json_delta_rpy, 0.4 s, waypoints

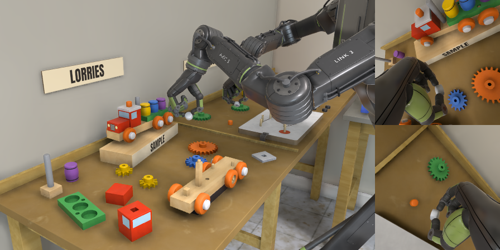R 373 -284 872, -28 4 -96, 85 -46 -26, 8, tips 18 30 107, 18 62 109, 6 44 63, -10 42 56, -22 42 51. L 536 66 931, -25 10 -96, -96 7 26, 8, tips 18 -30 107, 18 -62 109, 7 -43 68, -10 -41 60, -21 -40 54. Base. Camera 471 1007 1244, 7 -94 -34, -100 -7 1

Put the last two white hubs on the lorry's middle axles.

{"right": {"position": {"x": -0.9, "y": -1.6, "z": -0.2}, "rotation": {"roll": 0.0, "pitch": -0.1, "yaw": -0.2}, "grip": 0.00, "thumb": {"thumb_x": -0.3, "thumb_y": 3.9, "thumb_z": -2.3}, "index": {"index_x": 1.0, "index_y": -5.5, "index_z": -2.9}, "middle": {"middle_x": 0.0, "middle_y": 0.1, "middle_z": 0.0}, "ring": {"ring_x": -0.1, "ring_y": -0.7, "ring_z": 0.2}, "little": {"little_x": 0.5, "little_y": -0.5, "little_z": 0.4}}, "left": {"position": {"x": -0.9, "y": -1.9, "z": 0.8}, "grip": 0.04, "thumb": {"thumb_x": -0.3, "thumb_y": -1.7, "thumb_z": -1.5}, "index": {"index_x": 0.0, "index_y": 4.5, "index_z": -1.9}, "middle": {"middle_x": 0.0, "middle_y": 0.0, "middle_z": 0.4}, "ring": {"ring_x": -0.1, "ring_y": -0.2, "ring_z": 0.0}, "little": {"little_x": 0.3, "little_y": 0.5, "little_z": 0.1}}, "base": {"forward": 5.5, "left": 5.7, "turn_left": 1.6}}
